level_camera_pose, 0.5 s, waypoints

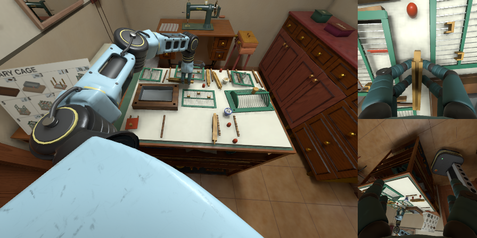R 632 332 34, -36 89 27, -44 9 -89, 112, tips 19 -72 128, 19 72 128, -19 72 128, -19 -72 128. L 45 489 589, 0 100 0, -17 0 -98, 12, tips 19 14 129, 19 -14 130, -19 -14 131, -19 14 131. Base. Head 37 57. Camera 540, 0 84 54, 100 0 0
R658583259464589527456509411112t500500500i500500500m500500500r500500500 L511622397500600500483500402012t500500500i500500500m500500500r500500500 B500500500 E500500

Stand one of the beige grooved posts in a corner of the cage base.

Ri500500501 L510573387500600500483500401000t500472483i500543466m500544465r500456465
